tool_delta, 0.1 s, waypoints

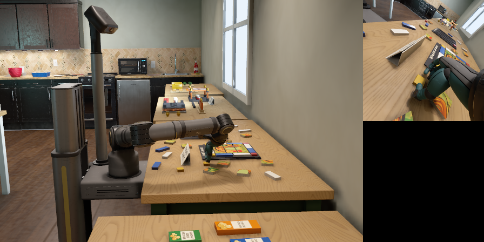R 98 458 1484, -24 97 0, -3 0 100, 18, tips 14 18 91, 14 60 91, 5 36 62. Base. Camera 476, 0 19 98, 100 1 0

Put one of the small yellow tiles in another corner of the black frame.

R498502510501500497501t500500500i500500499m500500499 B500500500
